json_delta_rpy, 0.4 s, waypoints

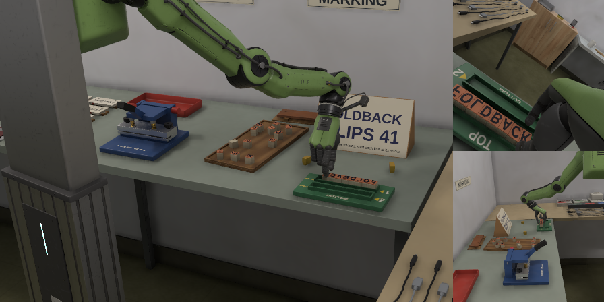R 430 -425 55, 2 -1 -100, -98 -20 -1, 15, tips 15 26 124, 15 68 125, 6 44 64, -10 43 57. Base. Camera -916 -1223 813, 70 59 -41, 62 -78 -6

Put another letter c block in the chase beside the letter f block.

{"arm": {"position": {"x": -11.5, "y": -22.0, "z": 20.6}, "rotation": {"roll": 2.3, "pitch": -2.3, "yaw": 18.4}, "grip": 0.17, "thumb": {"thumb_x": 0.1, "thumb_y": -1.4, "thumb_z": 0.0}, "index": {"index_x": 0.0, "index_y": 0.9, "index_z": 0.0}, "middle": {"middle_x": 0.0, "middle_y": -1.1, "middle_z": 8.7}, "ring": {"ring_x": 0.0, "ring_y": -2.6, "ring_z": 7.7}}}
